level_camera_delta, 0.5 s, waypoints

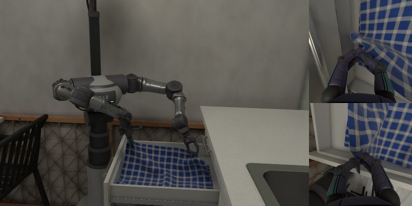R -99 597 1269, 20 94 28, 17 25 -95, 0, tips 0 -5 96, 8 -2 97, -8 0 97. L 216 621 1224, 47 86 -20, -85 50 15, 0, tips 0 4 96, 8 -2 98, -8 -2 97. Camera 1382, 1 29 96, 100 -2 0

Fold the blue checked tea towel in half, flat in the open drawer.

R493429406493501488500t500519488i500486491m500484491 L489425415478502504500t500483489i500515491m500513493
